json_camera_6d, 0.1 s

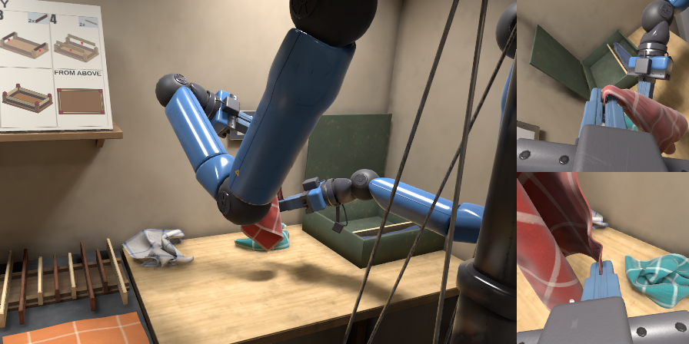R 61 87 1136, -87 25 42, 35 -28 89, 2. L -5 -103 1058, 81 32 49, -4 86 -51, 6. Base. Camera 549, 5 -96 -26
{"right": {"position": [0.061, 0.087, 1.136], "rotation": [-0.342, -0.927, -0.154, 0.352, -0.278, 0.894], "gripper": 0.002}, "left": {"position": [-0.005, -0.103, 1.058], "rotation": [0.586, -0.395, -0.708, -0.036, 0.860, -0.510], "gripper": 0.006}, "base": [0.000, 0.000, 0.000]}

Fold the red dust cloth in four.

{"right": {"position": [0.071, 0.078, 1.141], "rotation": [-0.407, -0.890, -0.206, 0.308, -0.346, 0.886], "gripper": 0.000}, "left": {"position": [-0.012, -0.101, 1.056], "rotation": [0.653, -0.411, -0.636, 0.012, 0.845, -0.534], "gripper": 0.000}, "base": [0.000, 0.000, 0.000]}
